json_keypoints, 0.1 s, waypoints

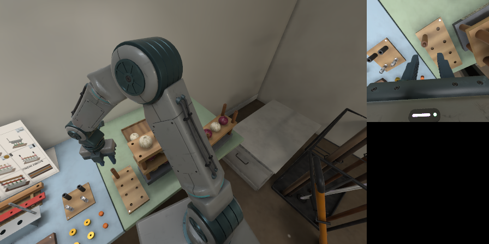R 423 270 179, 0 0 -100, -23 -97 1, 36. Base. Camera -3 117 771, 62 -28 -73, -41 -91 0
{"arm": {"points": [423.2, 270.8, 298.7, 429.1, 297.4, 178.6, 416.1, 243.0, 178.9]}, "base": [0.0, 0.0, 0.000]}

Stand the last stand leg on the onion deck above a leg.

{"arm": {"points": [430.7, 276.9, 258.7, 437.1, 304.2, 138.7, 424.4, 249.8, 138.7]}, "base": [0.0, 0.0, -0.001]}
